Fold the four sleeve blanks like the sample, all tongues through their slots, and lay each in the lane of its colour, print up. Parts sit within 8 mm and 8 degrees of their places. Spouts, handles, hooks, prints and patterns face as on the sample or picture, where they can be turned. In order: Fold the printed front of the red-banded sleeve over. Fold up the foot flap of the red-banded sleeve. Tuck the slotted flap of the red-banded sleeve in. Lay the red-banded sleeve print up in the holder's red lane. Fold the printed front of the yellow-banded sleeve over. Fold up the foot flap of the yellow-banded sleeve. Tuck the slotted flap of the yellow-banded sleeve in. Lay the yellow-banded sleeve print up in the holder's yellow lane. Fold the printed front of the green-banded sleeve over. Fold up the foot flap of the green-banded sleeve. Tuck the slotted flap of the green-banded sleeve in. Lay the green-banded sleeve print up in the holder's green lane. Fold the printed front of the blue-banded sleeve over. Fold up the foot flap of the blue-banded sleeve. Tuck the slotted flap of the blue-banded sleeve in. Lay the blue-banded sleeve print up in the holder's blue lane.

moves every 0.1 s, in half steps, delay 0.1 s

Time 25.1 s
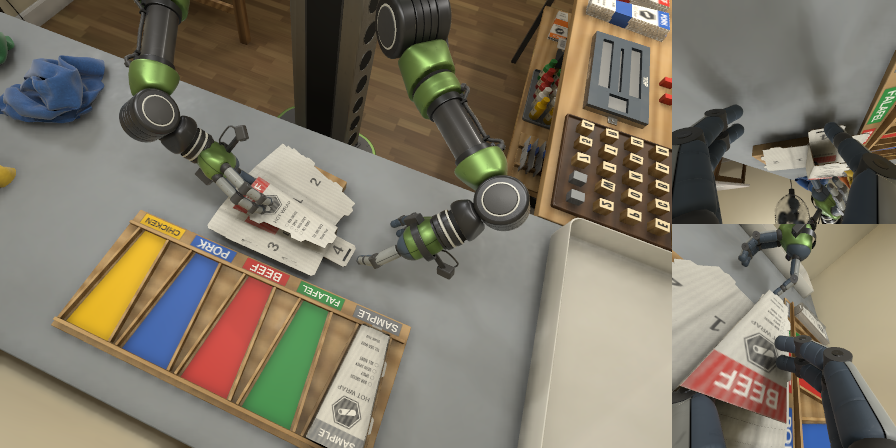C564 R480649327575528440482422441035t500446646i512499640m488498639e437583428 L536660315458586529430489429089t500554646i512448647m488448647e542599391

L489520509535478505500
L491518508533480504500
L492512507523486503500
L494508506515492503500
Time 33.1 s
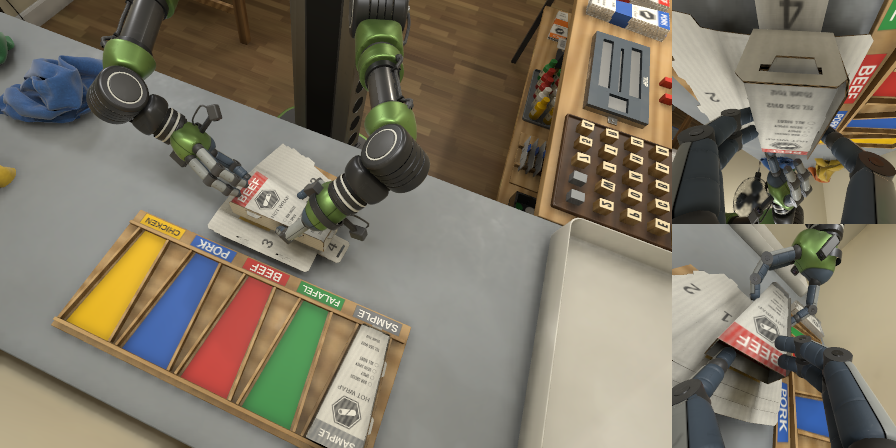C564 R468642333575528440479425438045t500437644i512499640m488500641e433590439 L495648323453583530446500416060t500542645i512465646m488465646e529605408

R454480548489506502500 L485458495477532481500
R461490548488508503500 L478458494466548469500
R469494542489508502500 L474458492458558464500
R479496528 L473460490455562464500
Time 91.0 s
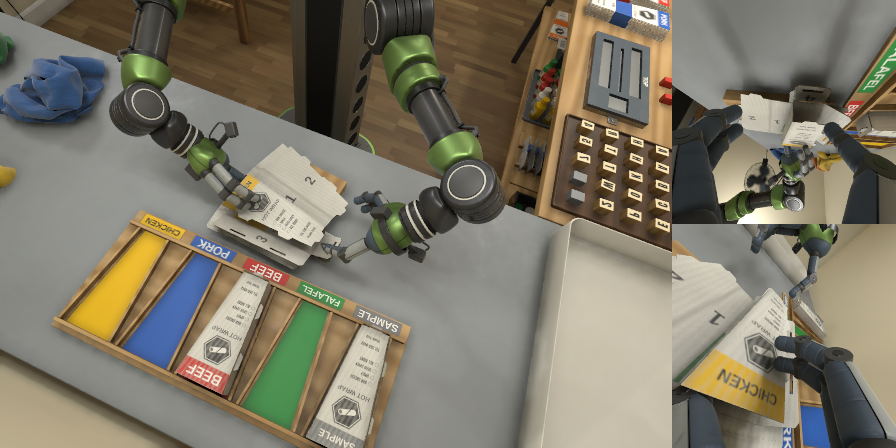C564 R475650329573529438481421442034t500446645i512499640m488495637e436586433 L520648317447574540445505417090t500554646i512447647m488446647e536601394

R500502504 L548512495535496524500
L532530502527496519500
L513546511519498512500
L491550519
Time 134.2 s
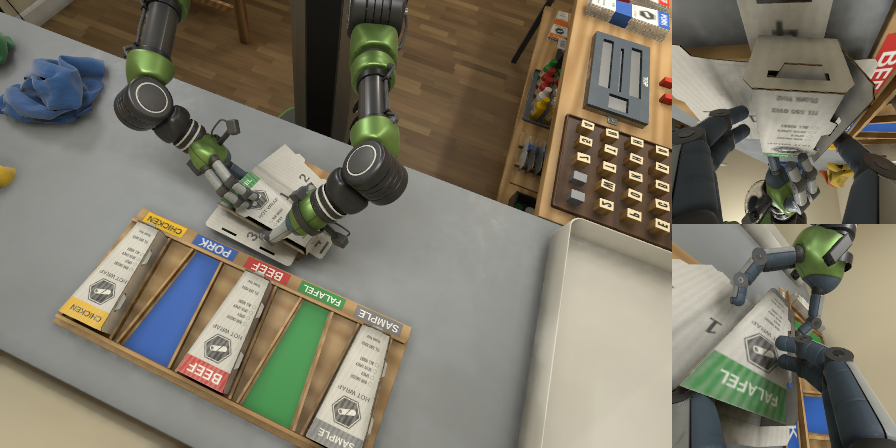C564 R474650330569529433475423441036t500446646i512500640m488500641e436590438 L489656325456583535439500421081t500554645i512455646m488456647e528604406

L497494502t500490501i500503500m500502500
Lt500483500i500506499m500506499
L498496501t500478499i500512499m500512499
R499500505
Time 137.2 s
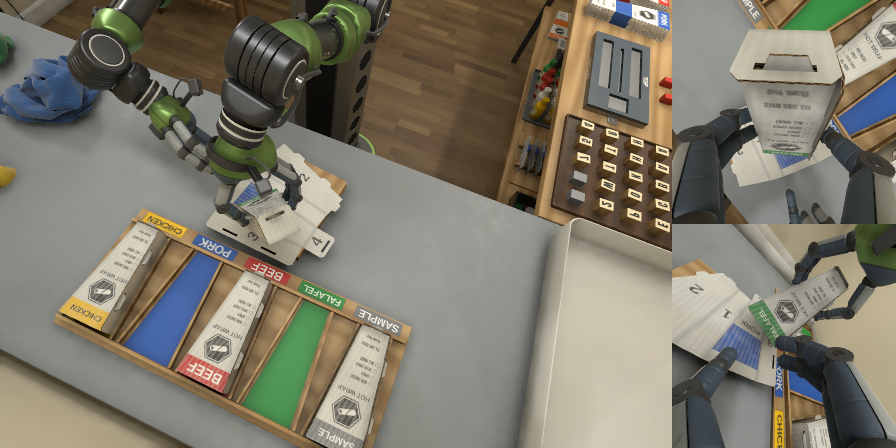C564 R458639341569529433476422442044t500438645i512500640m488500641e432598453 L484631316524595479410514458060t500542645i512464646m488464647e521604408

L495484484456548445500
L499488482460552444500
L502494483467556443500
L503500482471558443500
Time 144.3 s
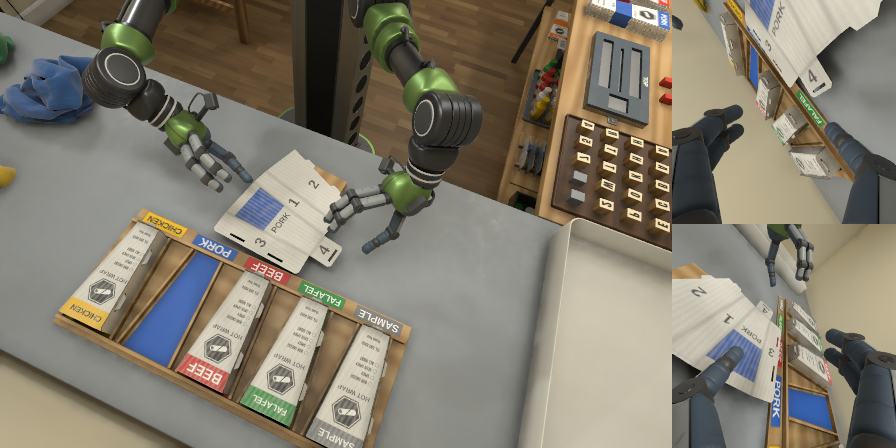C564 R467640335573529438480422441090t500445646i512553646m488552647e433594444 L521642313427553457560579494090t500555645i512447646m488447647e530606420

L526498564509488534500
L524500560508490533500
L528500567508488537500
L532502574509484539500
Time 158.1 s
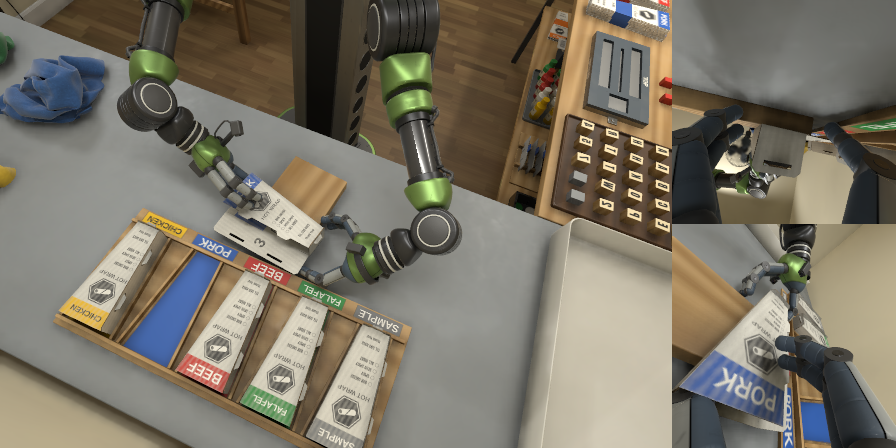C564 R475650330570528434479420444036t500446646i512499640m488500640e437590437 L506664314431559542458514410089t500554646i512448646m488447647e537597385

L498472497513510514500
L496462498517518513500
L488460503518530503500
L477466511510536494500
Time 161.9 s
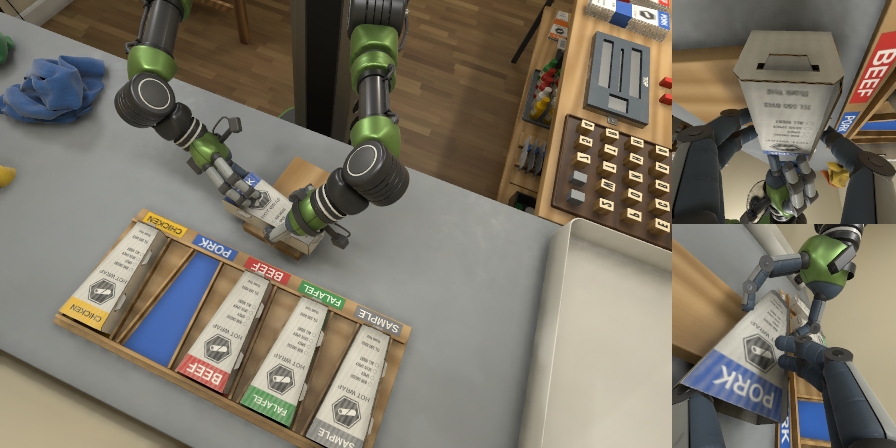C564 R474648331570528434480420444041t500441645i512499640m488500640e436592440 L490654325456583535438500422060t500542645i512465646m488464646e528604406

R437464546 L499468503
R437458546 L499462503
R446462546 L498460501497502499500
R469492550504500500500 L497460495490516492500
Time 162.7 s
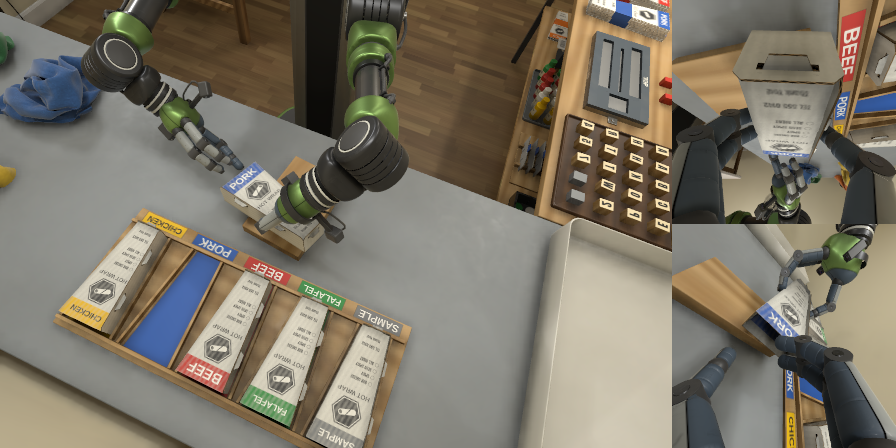C564 R460645346570531435479422441045t500437644i512499640m488500640e433599456 L489643323469589533426499433060t500542645i512465646m488464646e527603402

L473468478462570467500
L468470481462570467500
L466470481465570467500
L463472485467568468500
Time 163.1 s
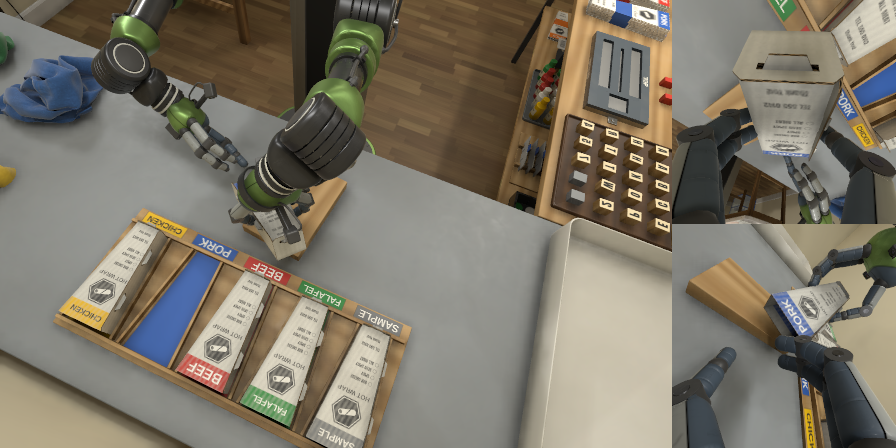C564 R461649350570532436479424439045t500437644i512499640m488500640e433600458 L486638318499598518406505467060t500542645i512465646m488464646e522601396

L465472488468564470500
L470478492474552476500
L476482495479540480500
L479486496482536481500
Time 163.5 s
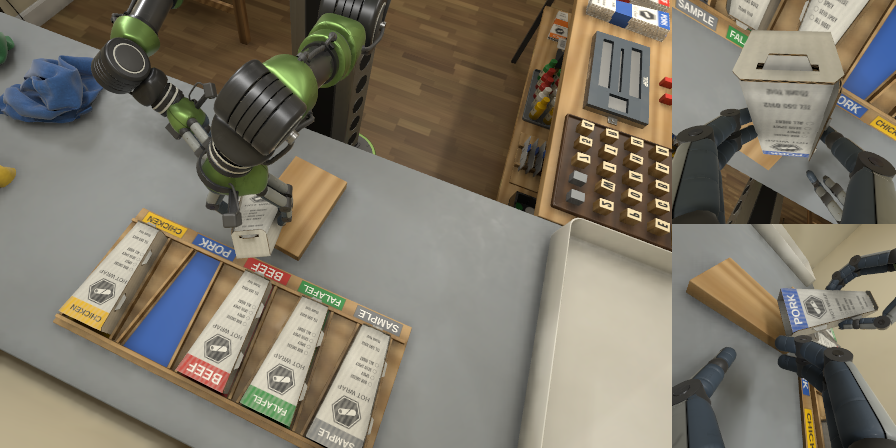C564 R461649350570532436479424439045t500437644i512499640m488500640e434600458 L480634314520598495402520503060t500542645i512465646m488464646e517600394

L478488494480540477500
L470488492477552472500
L464490491473560465500
L463492492472566461500
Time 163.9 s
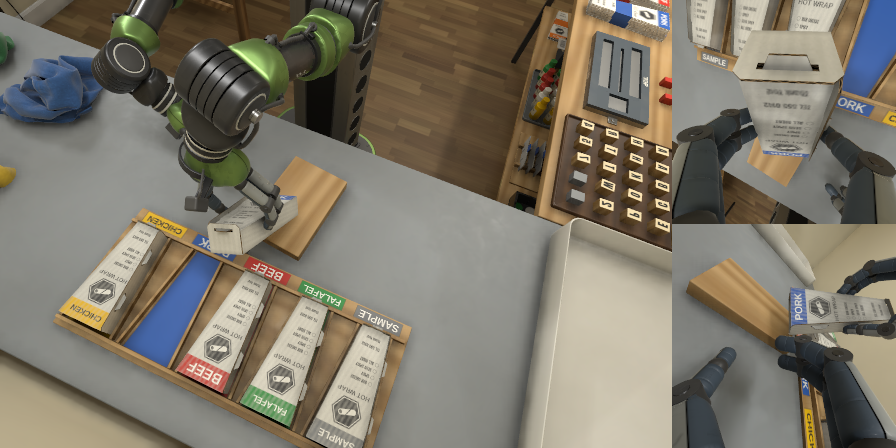C564 R461649350570532436479424439045t500437644i512499640m488500640e434600458 L477632313529593478409534523060t500542645i512465646m488464646e513600395

L463496492471568459500
L464500491475570457500
L466504490476570456500
L467504491480570454500
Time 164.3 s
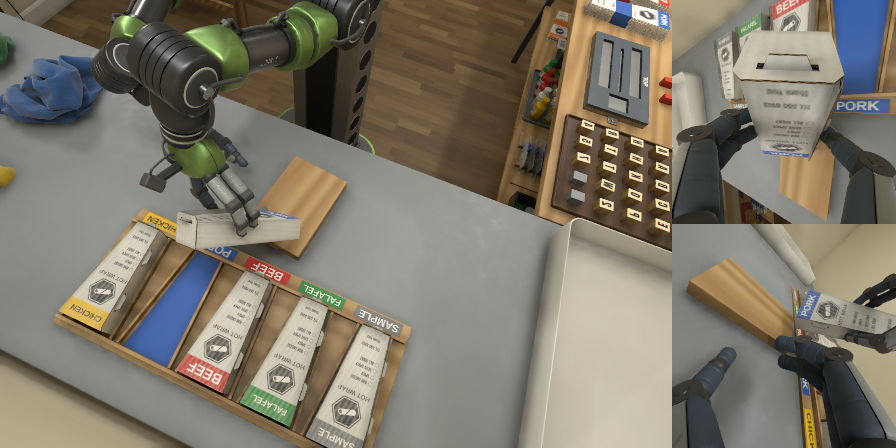C564 R461649350570532436479424439045t500437644i512499640m488500640e433600458 L470631310536579450434559547060t500542645i512465646m488464646e510600398

L469506490483570452500
L471508489485570451500
L471510487490570450500
L471510487492570451500
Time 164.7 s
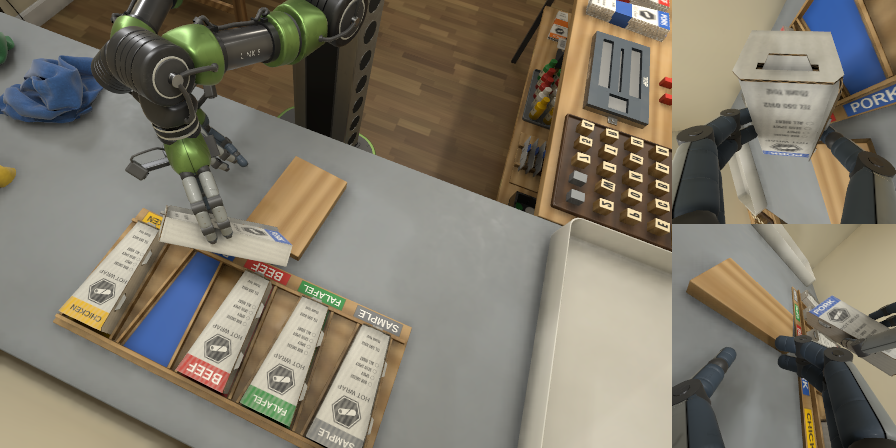C564 R461649350570532436479424439045t500437644i512499640m488500640e433600458 L465632307530563428477578558060t500542645i512465646m488464646e507601401

L473510486497572451500
L472512484499572452500
L474514483501572451500
L475514482504570451500
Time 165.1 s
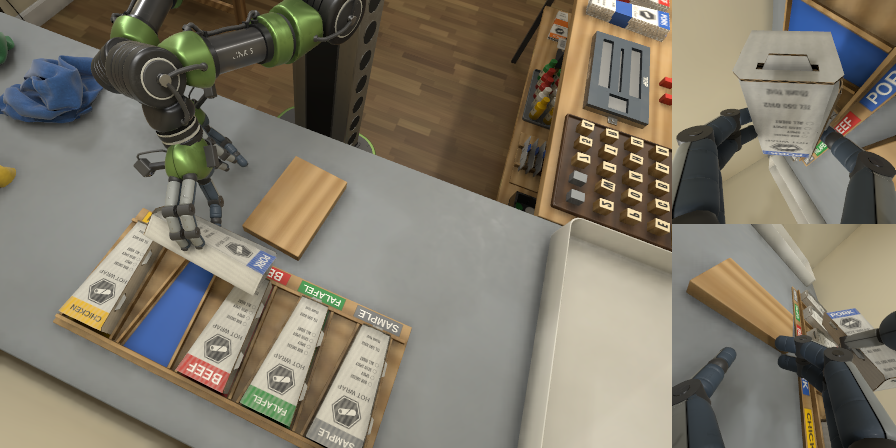C564 R461649350570532436479424439045t500437644i512499640m488500640e433600458 L460634304514554417525579556060t500542645i512465646m488464646e507601403

L474516480506570450500
L474516480507570449500
L476516479508568451500
L480514482509562455500
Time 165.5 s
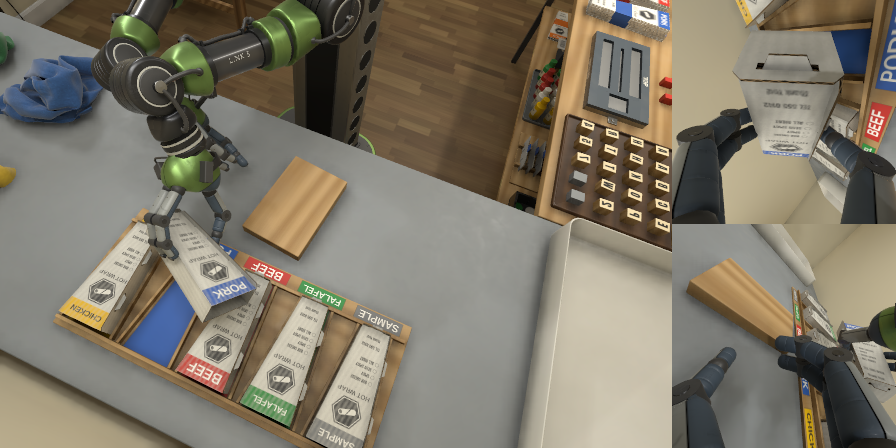C564 R461649350570532436479424439045t500437644i512499640m488500640e433600458 L455637300495556417567564538060t500542645i512465646m488464646e506600402

L484512484508554463500
L486510488506542471500
L488506491506536475500
L487508489507540473500
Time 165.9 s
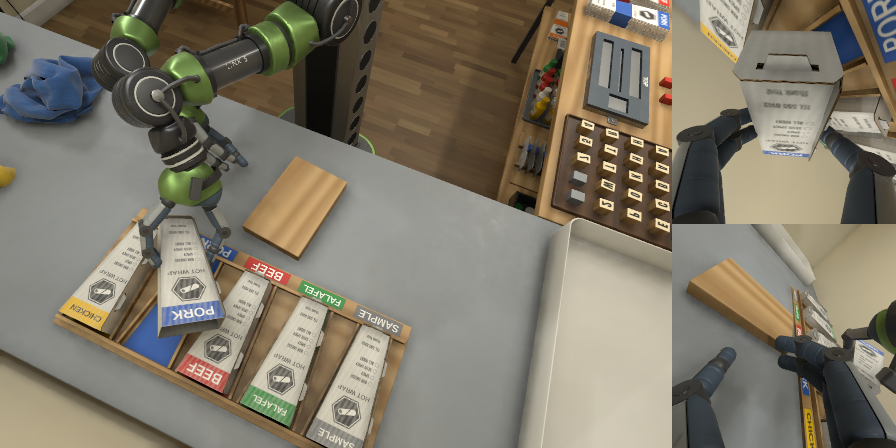C564 R461649350570532436479424439045t500437644i512499640m488500640e433600458 L451640297482563424589544515060t500542645i512465646m488464646e505600400

L484510484509550464500
L482512481511560456500
L478514478512564453500
L479522480513566451500
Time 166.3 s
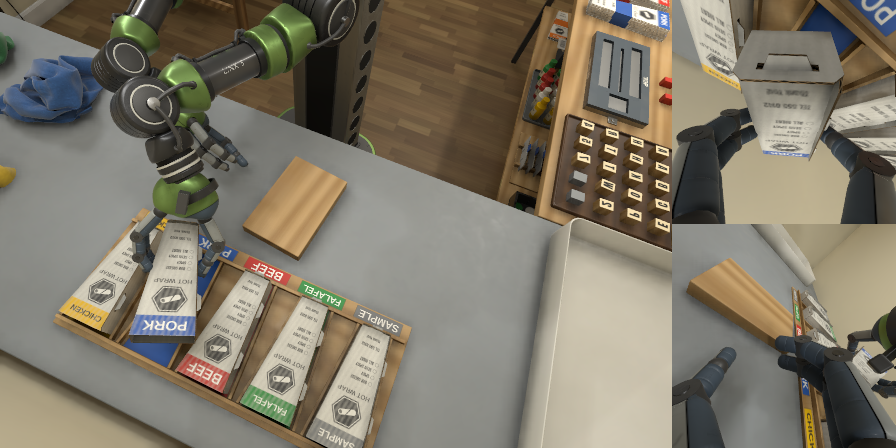C564 R461649350570532436479424439045t500437644i512499640m488500640e434600458 L448642294475571434596525491060t500542645i512465646m488464646e503598397

L482532481510562454500
L488546488509546467500
L494556494
L498548501
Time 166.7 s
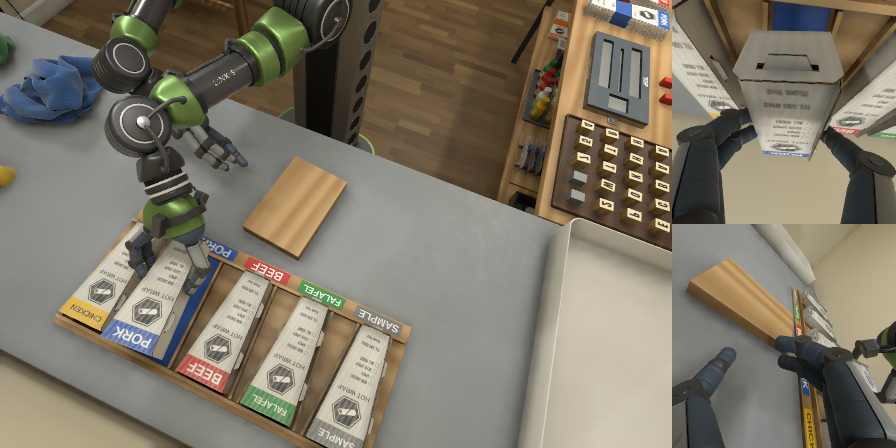C564 R461649350570532436479424439045t500437644i512499640m488500640e434600458 L445647291474582449590502457060t500542645i512465646m488464646e500596393

L499530503500502500500
hold
hold
hold
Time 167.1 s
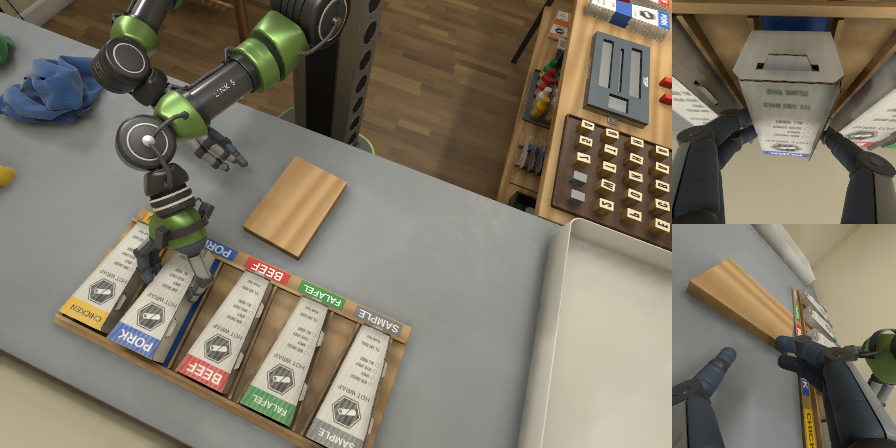C564 R461649350570532436479424439045t500437644i512499640m488500640e434600459 L445654291474583451589501454060t500542645i512465646m488464646e499595392

Rt500523501i500520505m500520505 L495506512
Rt500514501i500547506m500547506 L489512520500498500500
Rt500505500i500547506m500546506 L490522522
Rt500495500i500534503 L493526516500498500500
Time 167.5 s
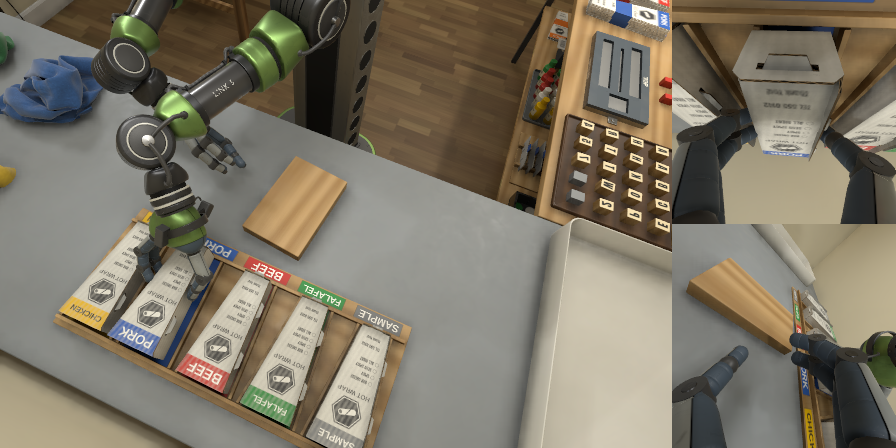C564 R461649350570532436479424439055t500452646i512524647m488525647e434600459 L444655292474583451589501454060t500542645i512465646m488464646e499595392

Ri500520499m500520499 L498526508
Rm500510499 L500522504
hold
hold
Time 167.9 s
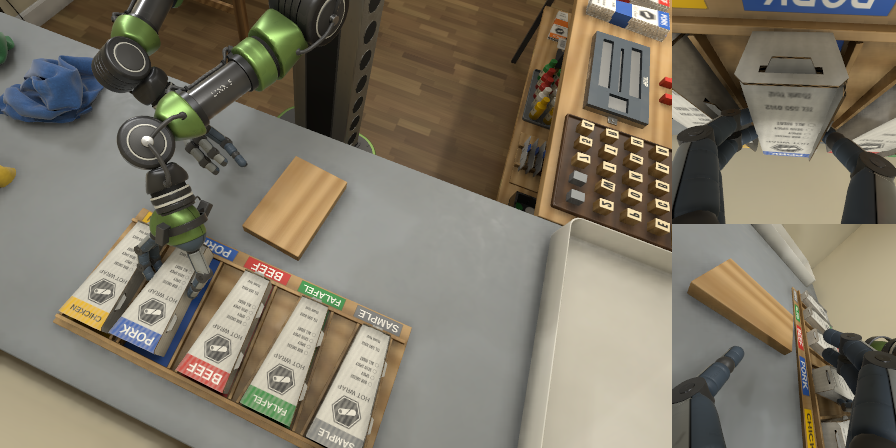C564 R461649350570532436479424439088t500446646i512552647m488551647e434600458 L443657293474582450589501455060t500543645i512466646m488466645e498595392

L502520503
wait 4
R501500497
hold
hold
hold
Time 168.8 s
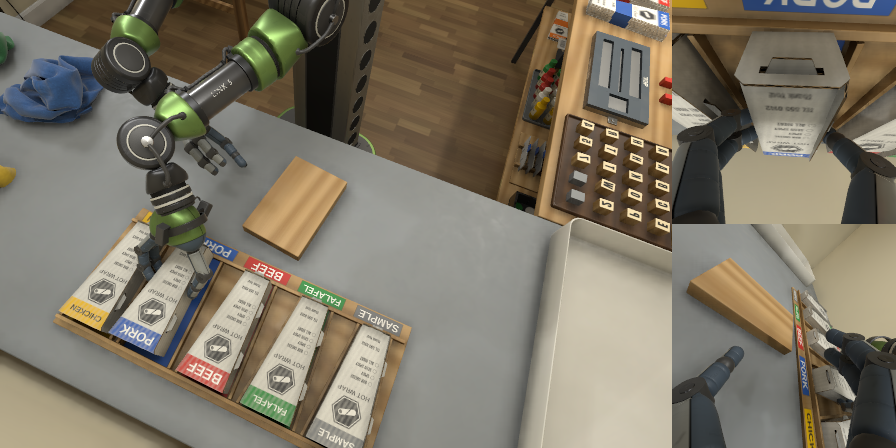C564 R461649350570532436479424439089t500446646i512553646m488552647e433600458 L443658293474582450589501455060t500544645i512466646m488466645e498595392

L500512504502500499500
L500506504499498498500
L500510504
R500500500 L500516504
L500520504
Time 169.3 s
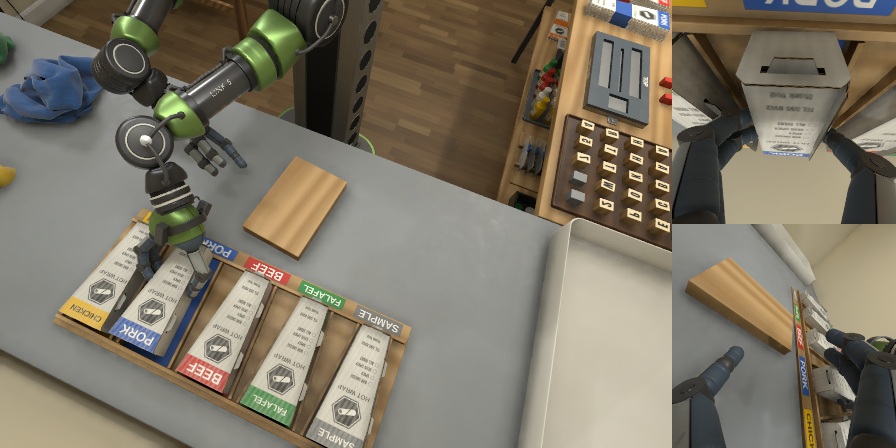C564 R461649350570532436479424439089t500446646i512553646m488552647e433600458 L443657293475582449590500456060t500544645i512466646m488466645e498595392

L500524504
hold
hold
hold
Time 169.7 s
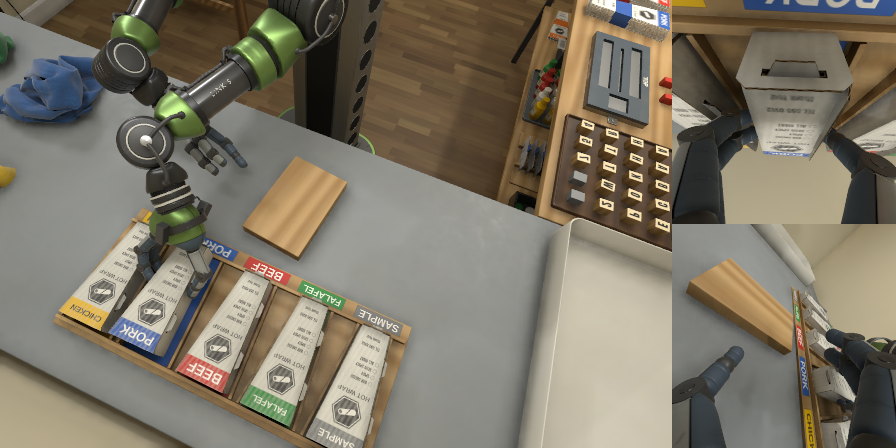C564 R461649350570532436479424439089t500446646i512553646m488552647e433600458 L443658293474582448590500456060t500544645i512466645m488466645e498595392

L501508506
L502498503
L507492496503502498500
L512488488502504499500
L514490485
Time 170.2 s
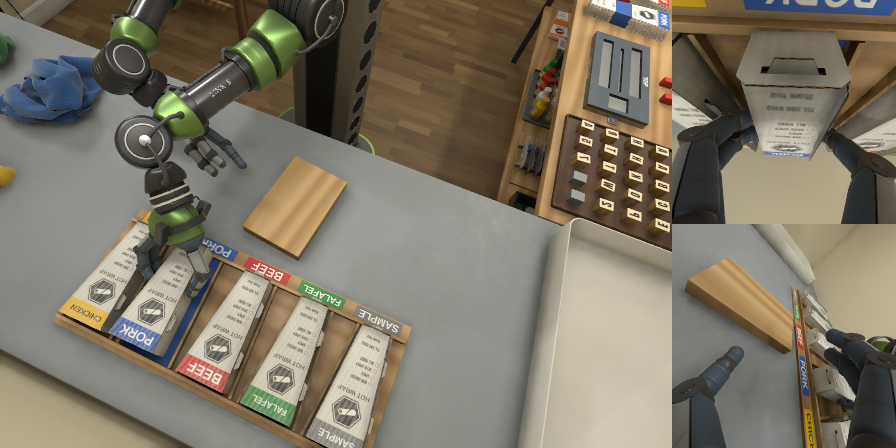C564 R461649349570532436479424439089t500446646i512553646m488552647e433600458 L443657293475582449589500455061t500544645i512466646m488466645e498595392

L514492485
L510496489500502500500
hold
hold
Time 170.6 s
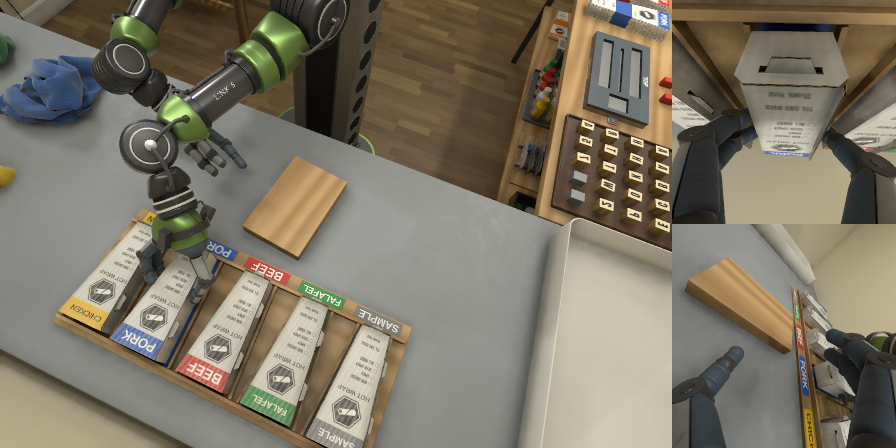C564 R461649349570532436479424439089t500446646i512553646m488552647e433600458 L445656291474583450589500454061t500543645i512466646m488465646e499595392

hold
hold
L501508502
L501518502
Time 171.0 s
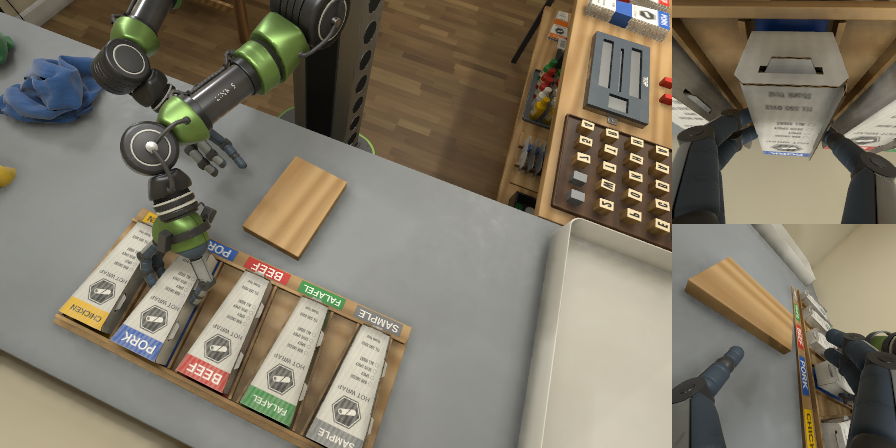C564 R461649349570532436479424439089t500446646i512553646m488552647e433600458 L445656290474583450588500453061t500543645i512466646m488465646e499595391

L501522502
L501520502
L501510502498500501500
hold
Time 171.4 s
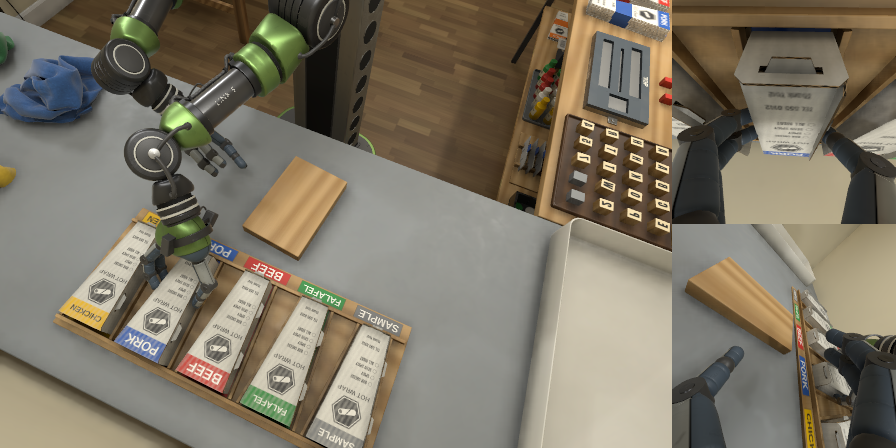C564 R461649349570532436479424439089t500446646i512553646m488552647e433600458 L445660290474583450588500453061t500543645i512466646m488465646e499594391

L502502503
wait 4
R500498504
hold
hold
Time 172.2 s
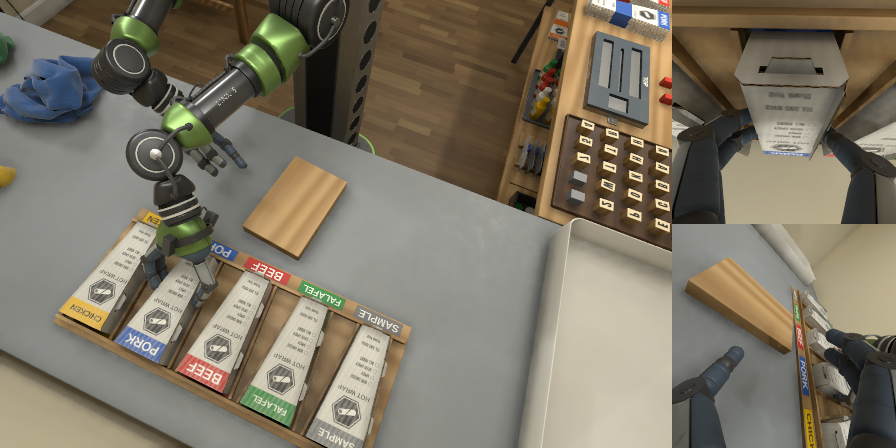C564 R461649350570532436479424439089t500446646i512553646m488552647e433600458 L445660290473582450588500453061t500543645i512466646m488465646e499594391

hold
Lt500484498i500512498m500512498
L502500503t500495500i500504500m500504500
L504498502t500501500i500499500m500499500
Lt500502500i500498500m500498500
L503496501t500503500i500496500m500497500
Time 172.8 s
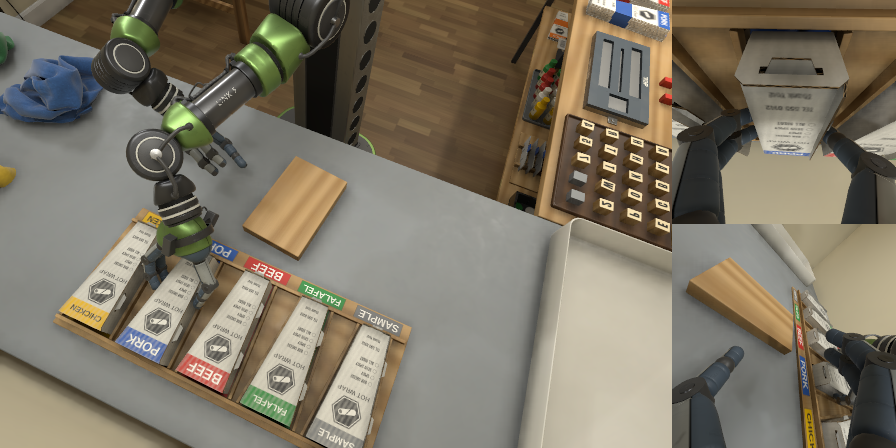C564 R461649350570532436479424439089t500446646i512553646m488552647e434600458 L445660290473582450588500453063t500545645i512465646m488464646e499594391

L503492501t500504500i500496500m500496500
L503476501t500512500i500482500m500485500
L502454503t500509501m500485501
L502426508t500505500i500487500
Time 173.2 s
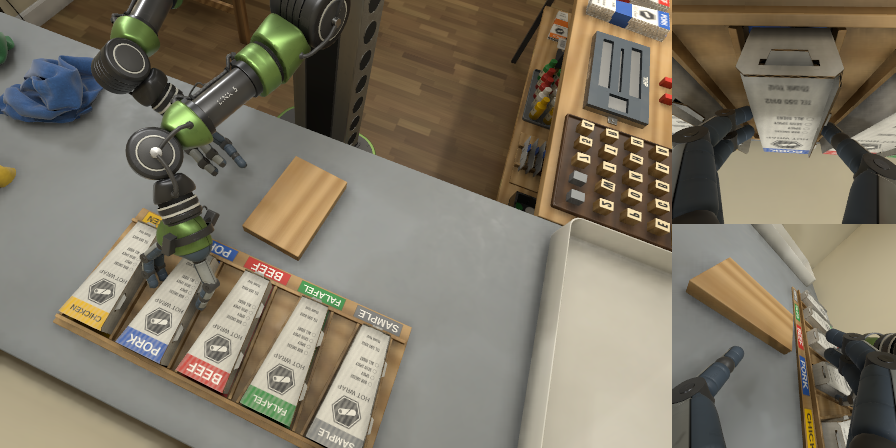C564 R461649350570532436479424439089t500446646i512553646m488552647e434600458 L446658290474582450588500453080t500552645i512455646m488456646e499595391

L506404515i500495500m500494500
L514394529t500498500
L522394541
L522406545
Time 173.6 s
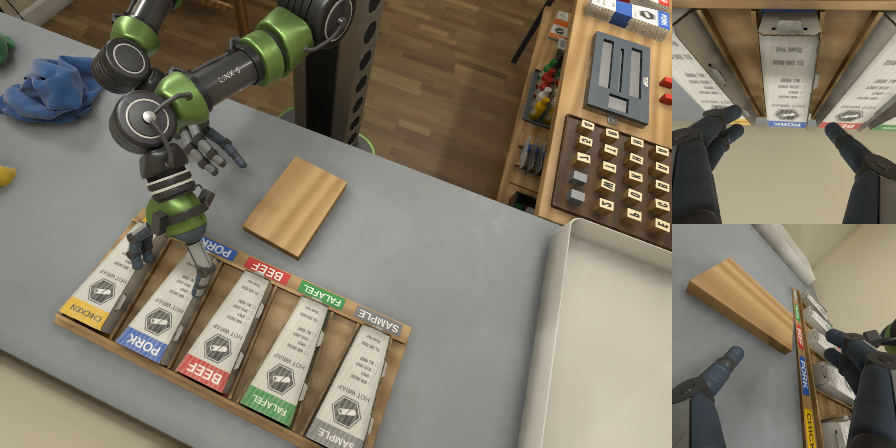C564 R461649350570532436479424439089t500446646i512553646m488552647e434600458 L447642293474582449588500453090t500555645i512447646m488447647e502597394

L521422539
L513452527
hold
hold
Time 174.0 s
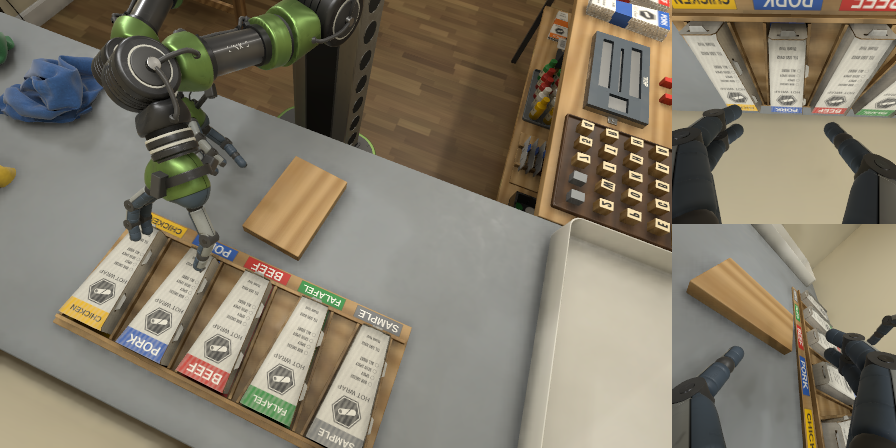C564 R461649350570532436479424439089t500446646i512553646m488552647e434600458 L450630299474582450588500453090t500554645i512446646m488447646e505599399

hold
hold
hold
hold
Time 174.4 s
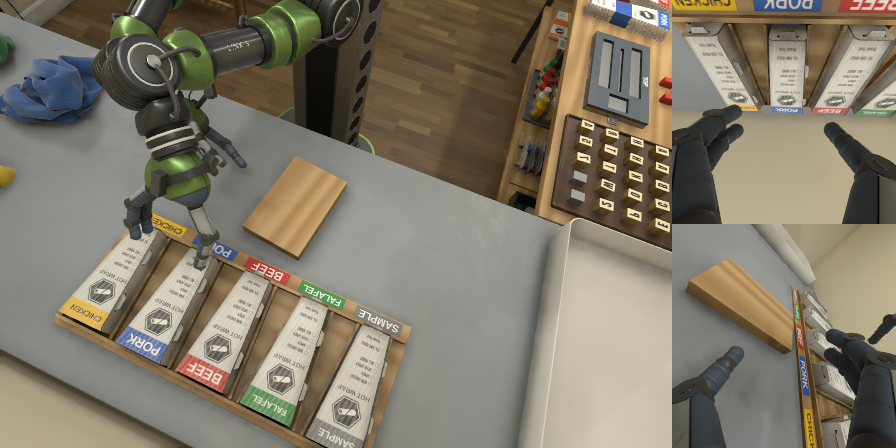C564 R461649350570532436479424439089t500446646i512553646m488552647e433600458 L450630299474582450588500453090t500554645i512446646m488447646e505600399

hold
hold
hold
hold
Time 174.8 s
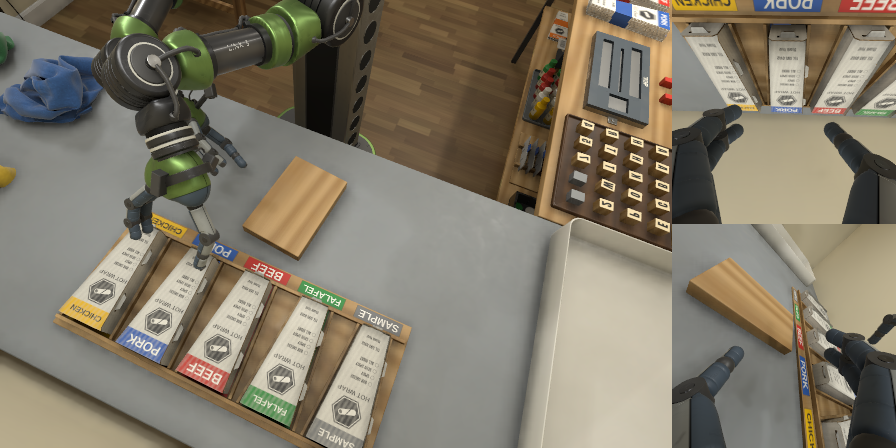C564 R461649350570532436479424439089t500446646i512553646m488552647e434600458 L450630299474582450588500453090t500554645i512446646m488447646e505600399

hold
hold
hold
hold
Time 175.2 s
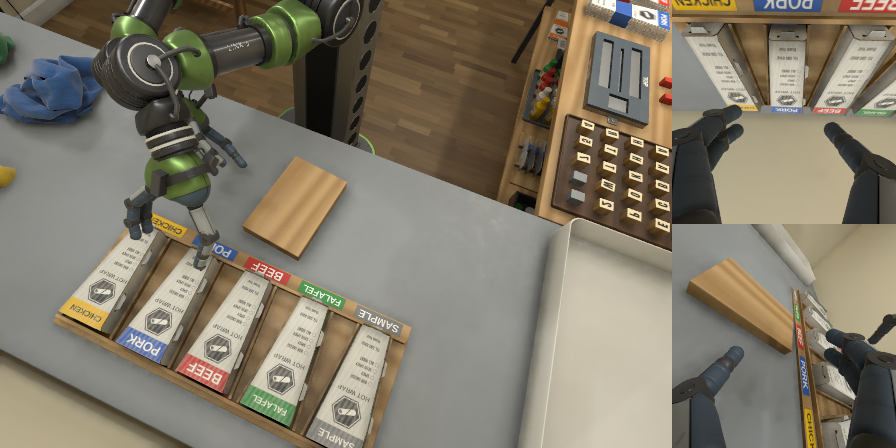C564 R461649350570532436479424439089t500446646i512553646m488552647e434600458 L450630299474582450588500453090t500554645i512446646m488447646e505600399

done
